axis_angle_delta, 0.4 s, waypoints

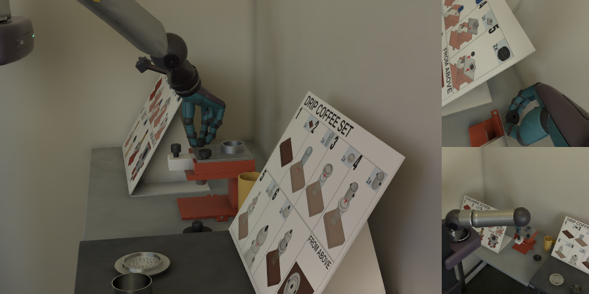R 531 -63 110, -1 -1 -100, 68 74 -2, 20, tips 14 28 124, 24 63 125, 6 64 124, -9 41 57, -21 40 52. Base. Camera 475 -1520 509, 7 96 -28, 100 -7 -1

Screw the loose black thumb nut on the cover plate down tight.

position: 0.0 0.1 0.0; rotation: 0.01 -0.01 -1.00 46.1; gripper: 0.5; thumb: 0.3 1.7 -0.5; index: -0.1 -0.5 -0.1; middle: 0.0 -0.4 -0.1; ring: -0.1 0.2 -0.1; little: 0.0 0.1 -0.1
base: 0.0 0.1 0.0
